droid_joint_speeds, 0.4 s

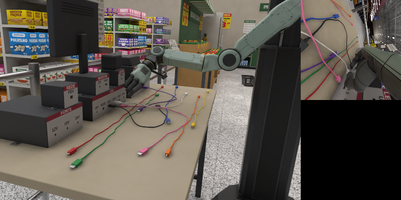R joints 88 37 59 50 -74 -119, 261 -708 61, 20 -59 -79, 97 24 7, 12, tips 23 34 128, 24 79 130, 8 52 89, -14 49 79. Torso joints 653. Base. Camera 1298 -285 341, -93 -28 -25, -30 95 4

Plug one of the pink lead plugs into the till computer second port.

[0.04, 0.27, -0.59, 0.06, 0.12, -0.29, 0.90, 0.000, 0.000, 0.000, 0.000, 0.000, 0.000, 0.000, 0.000, 0.000, 0.000, 0.000, 0.000, 0.000, 0.000, 0.000, 0.000]
